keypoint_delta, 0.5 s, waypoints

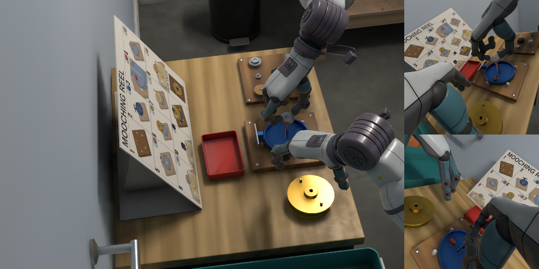R 121 1211 1069, 2 100 -4, -87 0 -49, 14, tips 25 33 134, 26 80 136, 8 55 81. L 166 1197 895, 6 99 10, 85 0 -52, 119, tips 21 14 152, 30 -129 154, 6 -130 154. Camera 1311, -5 76 65, 100 6 0

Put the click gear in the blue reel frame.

R500557500489500494513500507t500502498i501495498m500500500 L500500500500500500500500500t500500500i500500500m500500500
